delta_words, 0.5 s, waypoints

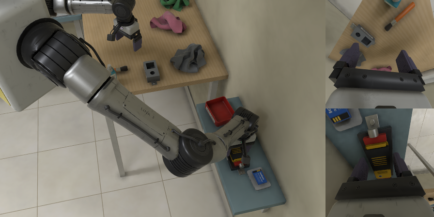R 252 1084 646, 0 100 0, -98 0 -21, 64. L -157 946 1079, 0 100 0, -75 0 66, 94. Base. Camera 1133, -1 79 61, 100 2 0

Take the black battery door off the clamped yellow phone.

R down 6 tipaway 0 close 40 L near 1 tipaway 0 B500500500
